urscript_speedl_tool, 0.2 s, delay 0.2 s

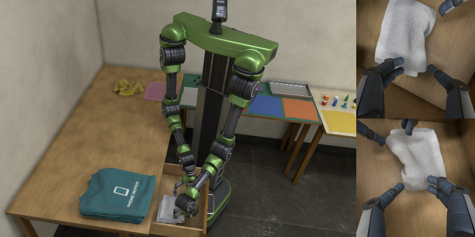R 86 1443 976, -40 83 -40, -91 -30 28, 48, tips 0 -33 146, 12 32 147, -12 32 147. L 88 1448 849, -31 92 25, 95 29 11, 47, tips 0 33 146, 12 -31 146, -12 -31 147. Base. Camera 2113, 3 65 76, 100 -5 0

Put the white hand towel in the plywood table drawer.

speedl(in_tool([-0.024, -0.013, 0.039, 0.00, 0.00, 0.00]), a=5) # right
rq_move(159) # right
set_thumb([0.000, 0.000, 0.000]) # right
set_index([0.000, 0.000, 0.000]) # right
set_middle([0.000, 0.000, 0.000]) # right
speedl(in_tool([-0.010, 0.012, 0.037, 0.00, 0.00, 0.00]), a=5) # left
rq_move(159) # left
set_thumb([0.000, 0.000, 0.000]) # left
set_index([0.000, 0.000, 0.000]) # left
set_middle([0.000, 0.000, 0.000]) # left
set_base([0.000, 0.000, 0.00])
